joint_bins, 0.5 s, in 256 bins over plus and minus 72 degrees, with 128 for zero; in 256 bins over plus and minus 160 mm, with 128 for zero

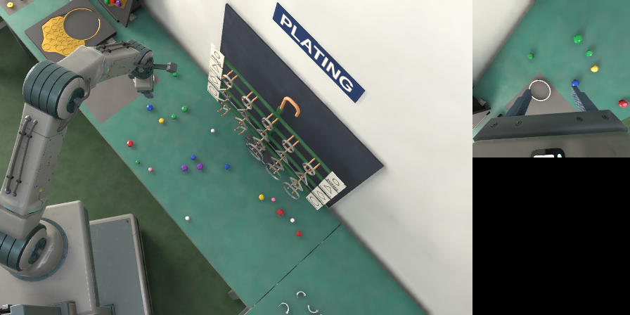R joints 36 45 -4 96 6 29 56, 517 -363 80, 14 -11 -98, -98 15 -15, 81. Torso joints 503. Base. Camera -181 -359 1485, 28 -15 -95, -21 -97 9

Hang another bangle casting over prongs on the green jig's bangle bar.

121 145 126 100 128 154 137 187 128 128 128 128
